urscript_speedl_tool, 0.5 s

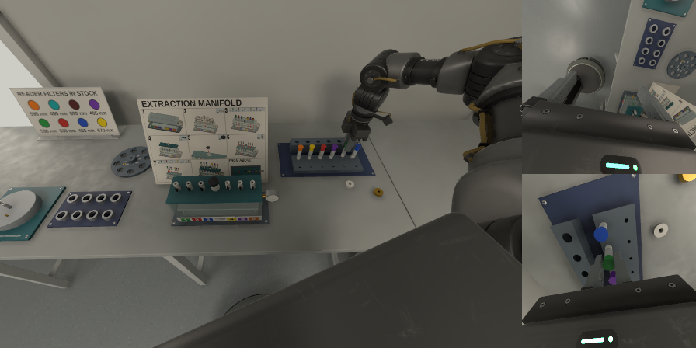R 327 534 553, -1 100 0, 2 0 -100, 19. L -525 241 118, 1 100 0, 3 0 100, 110. Base. Head -21 52. Camera 622, 0 79 62, 100 0 0

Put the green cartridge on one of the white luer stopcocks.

speedl(in_tool([-0.060, 0.023, -0.192, 0.00, 0.00, 0.00]), a=5) # right
rq_move(219) # right
speedl(in_tool([0.000, 0.000, 0.000, 0.00, 0.00, 0.00]), a=5) # left
rq_move(0) # left
set_base([0.000, 0.000, 0.000])
set_head([0.00, 0.00])
